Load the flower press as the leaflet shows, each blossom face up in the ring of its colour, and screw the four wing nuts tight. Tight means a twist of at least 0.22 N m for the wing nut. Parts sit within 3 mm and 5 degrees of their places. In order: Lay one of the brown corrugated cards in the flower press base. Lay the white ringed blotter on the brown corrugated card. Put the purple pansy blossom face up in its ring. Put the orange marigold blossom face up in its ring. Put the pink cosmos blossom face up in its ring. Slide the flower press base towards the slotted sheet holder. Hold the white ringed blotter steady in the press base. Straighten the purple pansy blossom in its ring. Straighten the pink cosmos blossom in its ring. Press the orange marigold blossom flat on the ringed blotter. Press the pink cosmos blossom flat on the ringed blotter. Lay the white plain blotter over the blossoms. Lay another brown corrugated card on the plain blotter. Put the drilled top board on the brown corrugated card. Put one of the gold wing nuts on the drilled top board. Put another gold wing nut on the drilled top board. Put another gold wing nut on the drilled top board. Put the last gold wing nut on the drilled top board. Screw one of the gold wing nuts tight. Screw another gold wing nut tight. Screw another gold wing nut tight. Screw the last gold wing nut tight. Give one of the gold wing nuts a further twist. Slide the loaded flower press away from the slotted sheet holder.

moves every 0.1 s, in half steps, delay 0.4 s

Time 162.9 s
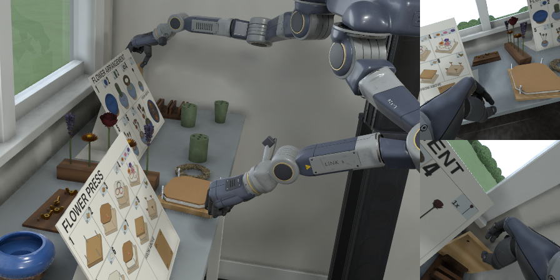C521 R443633770482594528403478509027t515526624i523568626m506568626r490540566l478539559e553588733 L521664552493592540600507502000t514462625i516445626m506457574r490460566l478461560e617594499

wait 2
R500508504502500500500
R501520508
R501530512502500500500
R502532514502500500500
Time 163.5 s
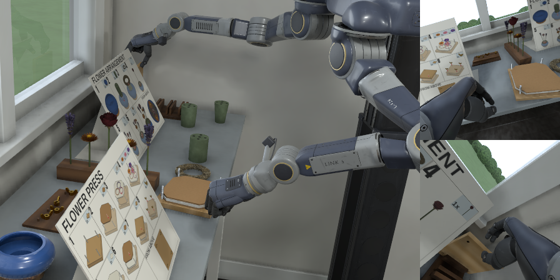C521 R443633769482594528403478509027t515526624i523568626m506568626r490540566l478539559e553588733 L521664552493592540600507502000t514462625i516445626m506457574r490460566l478461560e617594499

R501528510e491504493
R502518504
R504506502
hold
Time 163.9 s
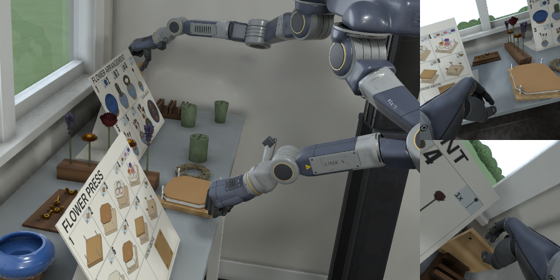C521 R443638772482594530403478509027t515526624i523568626m506568626r490540566l478539559e552590732 L521664552493592540600507502000t514462625i516445626m506457574r490460566l478461560e617594499

hold
R502498500
hold
Rt500504500i500495500m501495500
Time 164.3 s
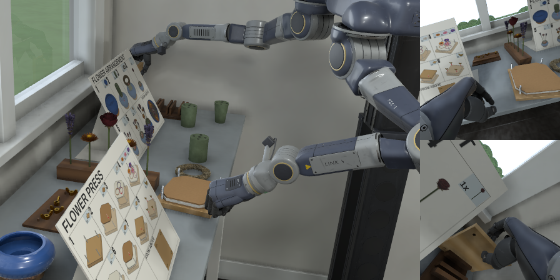C521 R443642773482594530403479509027t515526624i523568626m506568626r490540566l478539559e551591731 L521664552493592540600507502000t514462625i516445626m506457574r490460566l478461560e617594499

Rt500505500m501494500
Ri500494500m500494500
Rt500504500i500494500m500494500
Rt500504500i500494500m500494500
Rt500504500i500494499m500494499
Rt500504500i500494499m500494499
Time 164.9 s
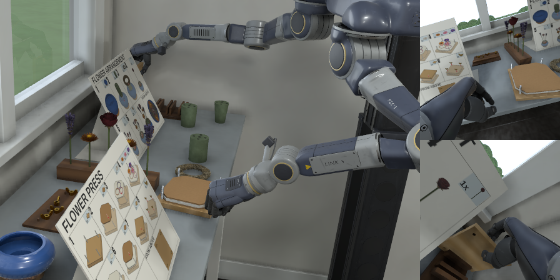C521 R443642773482594530403479509021t515529624i523564626m507565626r490540566l478539559e551591731 L521664552493592540600507502000t514462625i516445626m506457574r490460566l478461560e617594498

Rt500505499i500497499m500497499
Rt501517494i498493497m499493496r500501498l500501498
Rt503528488i497488495m499488493r500500497l501500497
Rt503530486i497486494m499486492r500500497l501501497
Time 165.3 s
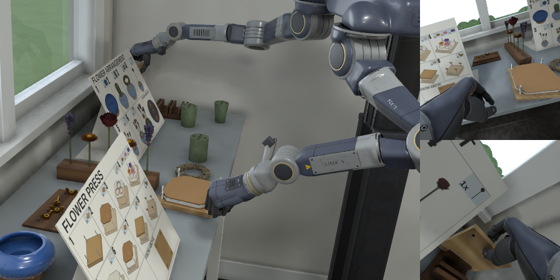C521 R443642773482594530403479509010t515533624i524558626m507558626r490540566l478539559e551591731 L521664552493592540600507502000t514462625i516445626m506457574r490460566l478461560e617594499

Ri497484494m499485492r500500497l501501497
R502492498500500498500r500500497
R500484498499502494500t503528487r500500497l500500498
R498472498499504488500r500500497l500500498
R498458498498504482500
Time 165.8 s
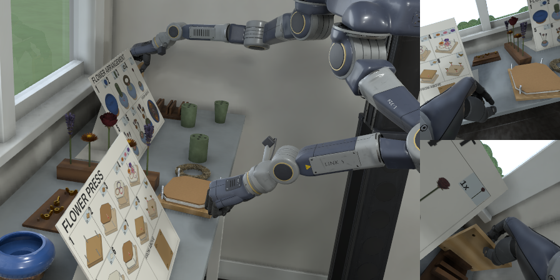C521 R443642773482594530403479509006t515535624i523557625m507557625r490540563l479539557e551591731 L521664552493592540600507502000t514462625i516445626m506457574r490460566l478461560e617594499

R500444500497500478500t503529487r500501498l500501498
R508436499500490480500
R518438498500480484500
R526442501501472492500i498486494r500501498l500501499
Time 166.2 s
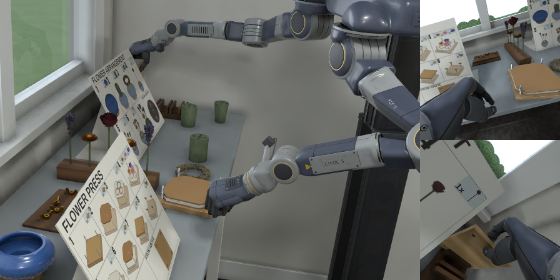C521 R443640773487595529402484510006t516535624i522556626m509556625r490540560l479540554e548588731 L521664552493592540600507502000t514462625i516445626m506457574r490460566l478461560e617594499

R532444502502466500500
R536446500500462504500
R540448497500462504500r499502499
R544450495501462506500e538494518
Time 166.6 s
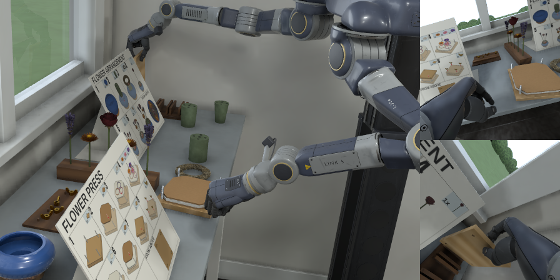C521 R444628773499596528400498504006t516535624i522556625m509556625r490541558l478541552e543579730 L521664552493592540600507502000t514462625i516445626m506457574r490460566l478461560e617594499

R545452493501462508500e538494518
R545454489503464510500e538500516
R543458485503466510500e538502512
R529476489501478506500
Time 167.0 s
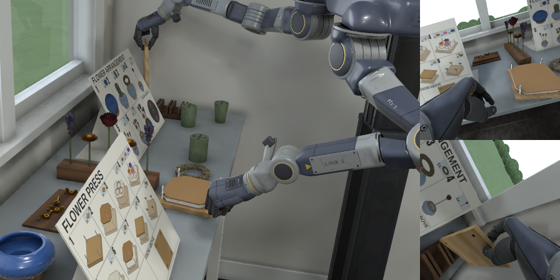C521 R451617773490595528403497477006t516535624i522556625m509556625r490542556l478542551e550577734 L521664552493592540600507502000t514462625i516445626m506457574r490460566l478461560e617594498

R511490495
hold
hold
R521484488502486504500
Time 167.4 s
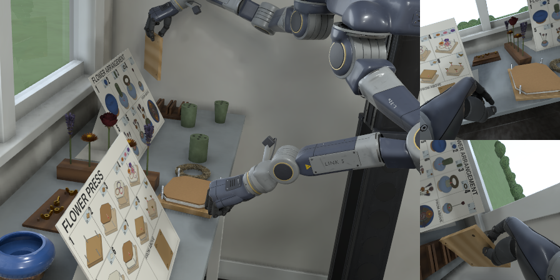C521 R460607771476594526413492451006t516535624i522556625m509556625r490543556l478542551e559577738 L521664552493592540600507502000t514462625i516445626m506457574r490460566l478461560e617594499

R542468477507470509500
R551464470509464511500
R550468464509464511500
R545472457511464509500
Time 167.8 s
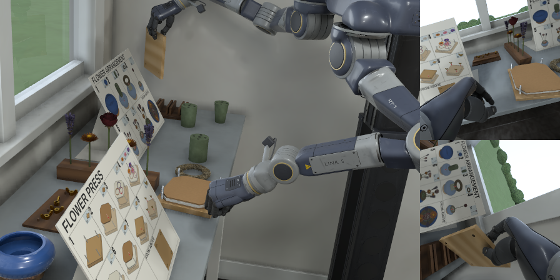C521 R461606771475594524415491448006t516535624i522556625m509556625r490543556l478542551e559577738 L521664552493592540600507502000t514462625i516445626m506457574r490460566l478461560e617594499

R541478453511466509500
R540482449513466509500e536514502
R542486445515466508500e538512502
R541490439517466508500e534514500
